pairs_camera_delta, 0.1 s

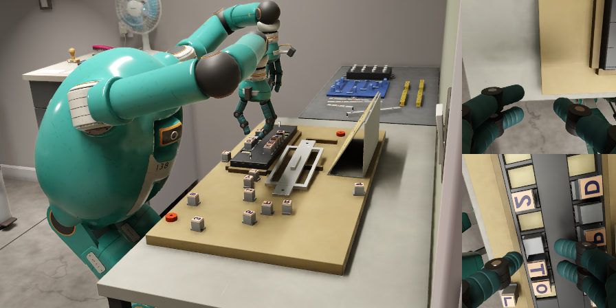R 65 -64 1420, 3 91 41, 88 17 -44, 30, tips 0 -24 146, 12 22 146, -12 24 146. L 126 -207 1650, 6 94 35, -44 34 -83, 27, tips 0 22 145, 12 -22 146, -12 -22 146. Base. Camera 539, -6 -93 -36

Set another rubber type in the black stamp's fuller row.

R: position x=+6 y=+4 z=-54 rotation rx=-0.1 ry=+10.3 rz=+4.3 grip=+1 thumb thumb_x=+0 thumb_y=-1 thumb_z=+0 index index_x=+0 index_y=+1 index_z=+0 middle middle_x=+0 middle_y=+0 middle_z=+0 | L: position x=+0 y=+0 z=+0 grip=+1 thumb thumb_x=+0 thumb_y=+0 thumb_z=+0 index index_x=+0 index_y=+0 index_z=+0 middle middle_x=+0 middle_y=+0 middle_z=+0 | base forward=+0 left=+0 turn_left=+0.0
